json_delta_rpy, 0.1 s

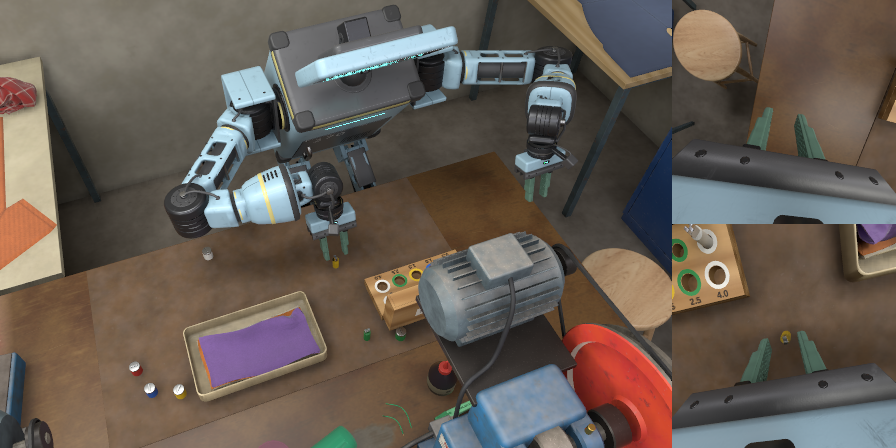R 452 -166 61, 26 0 -97, 0 -100 0, 38. L 511 361 112, 27 1 -96, 0 -100 0, 32. Base. Camera 1249 -464 1239, -58 22 -78, 37 93 -1

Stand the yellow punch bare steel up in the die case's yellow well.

{"right": {"position": {"x": -0.1, "y": -0.1, "z": -3.6}, "grip": 0.27}}
